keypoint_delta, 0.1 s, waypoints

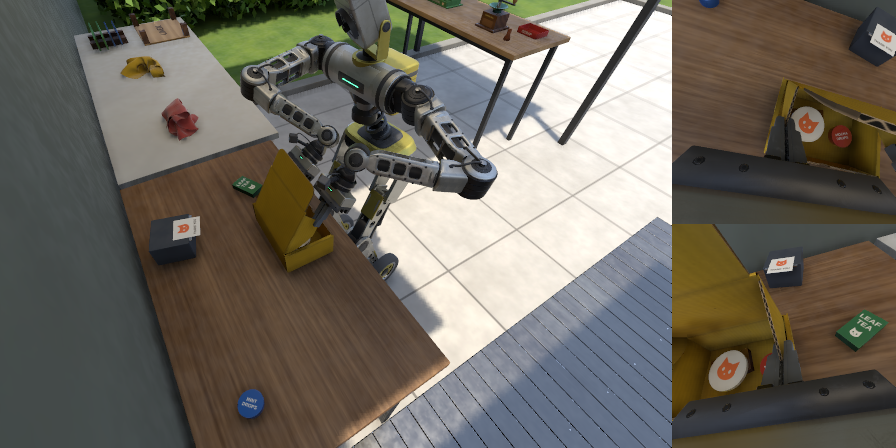R -157 732 768, -70 57 -43, -52 0 85, 2. L -40 696 591, -49 81 -31, -55 -2 83, 2. Base. Camera 853, 1 77 64, 100 -2 0

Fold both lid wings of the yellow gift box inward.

R499499500499502503504502496 L499499500495502513509502491 B500500500
